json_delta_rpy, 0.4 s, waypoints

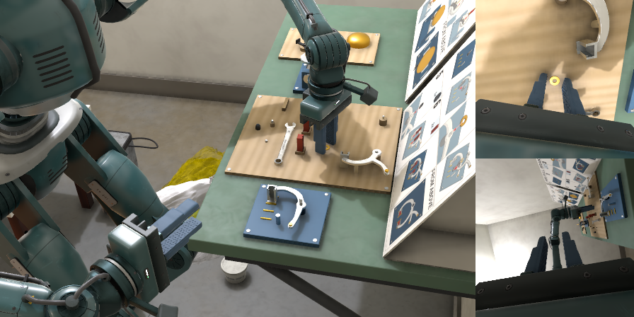R 487 -232 994, 22 97 1, 0 1 -100, 25. L 514 218 801, 0 -2 -100, -21 -98 1, 26. Base. Camera 892 -768 1641, -39 66 -64, 89 45 -8

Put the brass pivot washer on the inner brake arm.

{"right": {"position": {"x": -0.4, "y": 0.0, "z": -0.3}, "rotation": {"roll": 0.0, "pitch": -0.2, "yaw": 0.0}}, "left": {"position": {"x": -0.1, "y": 0.6, "z": -3.7}, "rotation": {"roll": 0.2, "pitch": -0.2, "yaw": -0.5}}, "base": {"forward": 0.0, "left": -0.1, "turn_left": 0.0}}
